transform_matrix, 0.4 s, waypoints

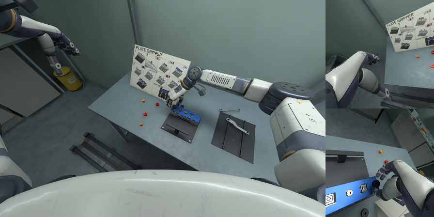R 524 -68 95, 1 0 -100, -32 95 -1, 31, tips 16 24 125, 24 70 125, 6 70 125, -10 40 66, -21 39 59. L 472 336 413, 0 0 -100, -100 0 0, 96, tips 15 12 123, 21 -106 124, 4 -106 125, -13 -107 122, -28 -104 102. Camera 122 0 627, 58 1 -82, 1 -100 0
right matrix: -0.946 -0.323 0.007 0.524 -0.323 0.946 -0.003 -0.068 -0.006 -0.005 -1.000 0.095; gripper: 0.031; thumb: 0.016 0.024 0.125; index: 0.024 0.070 0.125; middle: 0.006 0.070 0.125; ring: -0.010 0.040 0.066; little: -0.021 0.039 0.059
left matrix: 0.001 -1.000 0.000 0.472 -1.000 -0.001 0.001 0.336 -0.001 0.000 -1.000 0.413; gripper: 0.096; thumb: 0.015 0.012 0.123; index: 0.021 -0.106 0.124; middle: 0.004 -0.106 0.125; ring: -0.013 -0.107 0.122; little: -0.028 -0.104 0.102

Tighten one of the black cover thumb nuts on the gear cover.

right matrix: -0.328 -0.945 0.006 0.524 -0.945 0.328 -0.006 -0.067 0.004 -0.007 -1.000 0.094; index: 0.024 0.071 0.125; middle: 0.006 0.071 0.125
left matrix: 0.001 -1.000 0.000 0.472 -1.000 -0.001 0.000 0.337 0.000 0.000 -1.000 0.413
